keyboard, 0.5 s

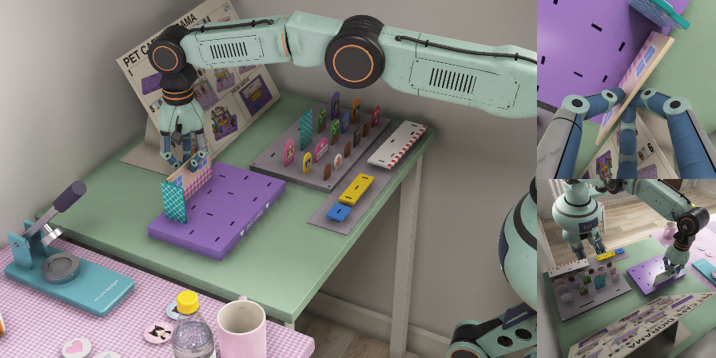R -196 893 1352, 2 100 -1, -87 2 49, 4, tips 0 -11 147, 7 7 145, -7 7 145. Base. Camera 981, -2 57 82, 100 4 0

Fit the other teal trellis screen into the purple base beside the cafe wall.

> d7 r34 w3 e1 z30 thumb 0 -13 0 index 12 6 1 middle -12 6 1
